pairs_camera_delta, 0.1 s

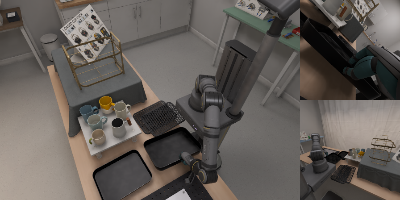R 169 318 1014, -12 44 89, -41 -84 36, 0, tips 13 35 103, 18 44 105, 4 43 106. Base. Camera 1095, -1 -67 -74

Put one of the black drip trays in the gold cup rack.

position x=+0 y=-1 z=-1 rotation rx=+0.4 ry=+0.0 rz=+0.1 grip=+1 thumb thumb_x=+5 thumb_y=+31 thumb_z=-19 index index_x=-2 index_y=-23 index_z=-13 middle middle_x=+1 middle_y=-15 middle_z=-10 | base forward=+0 left=+0 turn_left=+0.0
